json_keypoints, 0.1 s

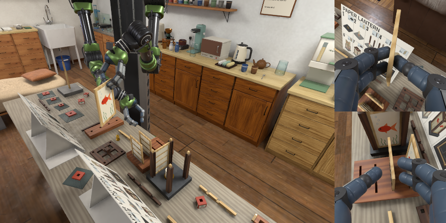R 532 222 219, 52 57 -63, 74 -67 0, 21, tips 0 -20 145, 12 18 147, -12 19 147. L 688 165 492, 74 -6 -67, -11 -99 -4, 0, tips 0 10 144, 12 -7 147, -12 -7 146. Base. Camera 1304 461 795, -84 -10 -54, -14 99 4
{"right": {"points": [469.6, 153.3, 295.6, 516.2, 236.2, 219.5, 546.8, 208.5, 219.3], "thumb": [0.0, -19.8, 145.4], "index": [11.5, 18.2, 147.0], "middle": [-11.5, 19.0, 146.6]}, "left": {"points": [599.1, 172.5, 571.9, 686.9, 155.3, 491.3, 689.3, 175.4, 492.0], "thumb": [0.0, 10.5, 144.4], "index": [11.5, -6.5, 146.6], "middle": [-11.5, -7.2, 145.8]}, "base": [0.0, 0.0, 0.000]}

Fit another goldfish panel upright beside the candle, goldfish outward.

{"right": {"points": [471.8, 155.0, 287.7, 518.5, 237.7, 211.6, 549.0, 210.1, 211.4], "thumb": [0.0, -20.0, 145.0], "middle": [-11.5, 18.4, 146.2]}, "left": {"points": [599.2, 172.6, 571.8, 687.0, 155.4, 491.2, 689.3, 175.4, 492.0], "thumb": [0.0, -6.6, 136.3], "index": [11.5, 9.0, 139.5], "middle": [-11.5, 5.7, 139.9]}, "base": [0.0, 0.2, 0.000]}
